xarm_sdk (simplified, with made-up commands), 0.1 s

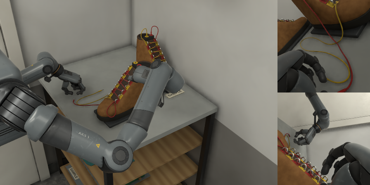R 605 -77 210, 45 59 -67, -55 77 31, 6, tips 18 31 107, 25 62 109, 6 44 74, -13 40 67. L 457 247 26, 4 0 -100, -89 45 -4, 5, tips 18 -31 107, 25 -62 109, 6 -44 74, -13 -40 67. Base. Camera -100 -944 951, 51 64 -58, 78 -62 0
right.set_servo_cartesian([605.5, -76.7, 210.2, 155.0, 42.4, -161.7])
right.set_gripper_position(51)
right.move_thumb(17.5, 30.8, 107.2)
right.move_index(25.4, 62.4, 108.5)
right.move_middle(5.6, 43.8, 74.4)
right.move_ring(-13.1, 39.9, 66.8)
left.set_servo_cartesian([457.1, 247.3, 25.9, -177.8, 1.3, -116.9])
left.set_gripper_position(48)
left.move_thumb(17.6, -30.9, 107.2)
left.move_index(25.3, -61.9, 108.9)
left.move_middle(5.6, -43.6, 74.4)
left.move_ring(-13.1, -39.9, 66.8)
base.move(0.0, 0.0, 0.0)

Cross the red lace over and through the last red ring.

right.set_servo_cartesian([605.4, -76.9, 210.2, 155.1, 42.4, -161.7])
right.move_thumb(17.6, 30.6, 107.2)
right.move_index(25.2, 62.5, 108.5)
right.move_middle(5.6, 44.1, 74.5)
right.move_ring(-13.3, 39.9, 66.4)
left.set_servo_cartesian([474.4, 248.9, 31.1, -170.6, 5.4, -109.9])
left.set_gripper_position(49)
left.move_thumb(17.7, -30.2, 107.2)
left.move_index(25.4, -61.3, 108.9)
left.move_middle(5.6, -43.7, 73.8)
left.move_ring(-13.1, -39.9, 66.9)
base.move(-0.1, 0.0, 0.0)
